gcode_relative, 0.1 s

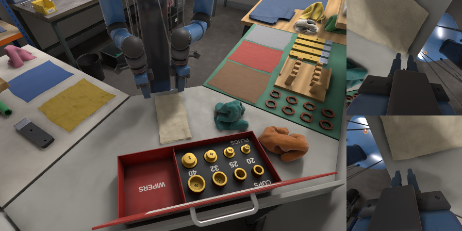R 363 -171 59, 3 9 -100, 98 -20 2, 20. L 367 -19 51, 7 -3 -100, -99 -8 -6, 20. Base. Camera 969 -246 625, -61 19 -77, 33 95 -2

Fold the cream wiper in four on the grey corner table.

T1 G91 G1 X-1.7 Y5.2 Z-1.2 A-0.6 B0.0 C0.4 S20.2
T2 G91 G1 X-0.6 Y0.7 Z-0.3 A0.2 B-0.3 C-2.7 S20.2
